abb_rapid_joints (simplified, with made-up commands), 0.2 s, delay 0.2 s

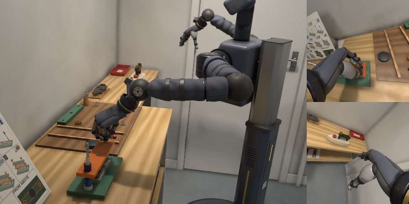R joints 90 65 -61 107 -105 89 -142, 539 -324 279, 0 0 -100, 100 1 0, 96, tips 15 -12 123, 21 106 124, 4 106 125, -13 107 122, -28 104 102. L joints 87 140 -94 110 83 -45 34, 199 676 111, 20 -14 -97, -56 -83 0, 15, tips 15 -30 124, 24 -59 126, 6 -61 125, -10 -43 56, -22 -42 51. Torso joints 671. Base. Camera -587 1397 621, 59 -74 -33, -77 -64 6
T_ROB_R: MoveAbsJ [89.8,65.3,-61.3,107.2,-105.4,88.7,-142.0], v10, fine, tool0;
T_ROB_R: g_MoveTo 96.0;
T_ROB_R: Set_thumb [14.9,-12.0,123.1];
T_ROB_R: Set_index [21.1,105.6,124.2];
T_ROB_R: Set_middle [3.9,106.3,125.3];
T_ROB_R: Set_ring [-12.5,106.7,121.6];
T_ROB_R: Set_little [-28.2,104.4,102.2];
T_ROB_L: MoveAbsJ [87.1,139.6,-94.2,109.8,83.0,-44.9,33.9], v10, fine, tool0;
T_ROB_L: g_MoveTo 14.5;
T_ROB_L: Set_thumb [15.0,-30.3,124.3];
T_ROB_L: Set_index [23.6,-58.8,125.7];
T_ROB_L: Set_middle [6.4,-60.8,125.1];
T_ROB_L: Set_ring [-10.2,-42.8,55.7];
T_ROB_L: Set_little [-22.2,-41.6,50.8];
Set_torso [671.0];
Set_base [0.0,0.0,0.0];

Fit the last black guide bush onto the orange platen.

T_ROB_L: MoveAbsJ [87.6,139.3,-96.3,109.5,81.8,-43.3,34.4], v50, fine, tool0;
T_ROB_L: g_MoveTo 0.0;
T_ROB_L: Set_thumb [16.0,-38.7,122.3];
T_ROB_L: Set_index [22.8,-53.7,123.8];
T_ROB_L: Set_middle [6.1,-56.7,123.2];
T_ROB_L: Set_ring [-10.2,-43.0,55.4];
T_ROB_L: Set_little [-21.6,-41.8,51.7];
